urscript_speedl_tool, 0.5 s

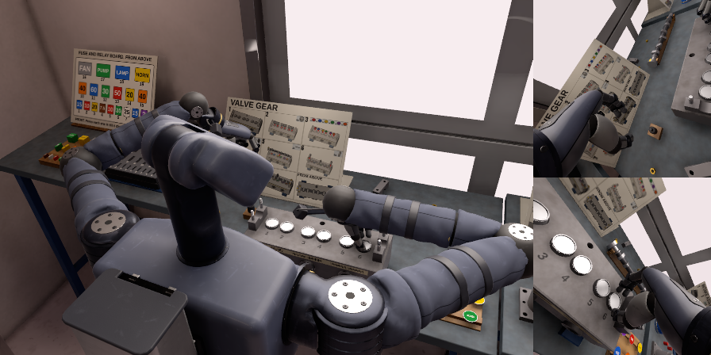R 172 749 765, 27 96 -8, 29 -1 96, 31, tips 16 24 124, 24 70 126, 6 70 125, -10 42 56, -22 42 51. L -125 673 1033, -1 100 0, -90 0 -43, 40, tips 14 -19 124, 24 -75 125, 6 -74 125, -10 -40 66, -21 -39 60. Base. Camera 874, -5 58 81, 100 8 0

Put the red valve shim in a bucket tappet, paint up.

speedl(in_tool([-0.135, -0.010, -0.096, -0.01, 0.16, -0.13]), a=5) # right
rq_move(167) # right
set_thumb([0.000, 0.000, 0.000]) # right
set_index([0.000, 0.000, 0.000]) # right
set_middle([0.000, 0.003, 0.000]) # right
set_ring([0.001, -0.004, 0.016]) # right
set_little([0.000, -0.003, 0.012]) # right
speedl(in_tool([0.000, 0.000, 0.000, 0.00, 0.00, 0.00]), a=5) # left
rq_move(148) # left
set_thumb([0.000, 0.000, 0.000]) # left
set_index([0.000, 0.000, 0.000]) # left
set_middle([0.000, 0.000, 0.000]) # left
set_ring([0.000, 0.000, 0.000]) # left
set_little([0.000, 0.000, 0.000]) # left
set_base([0.000, 0.000, 0.000])
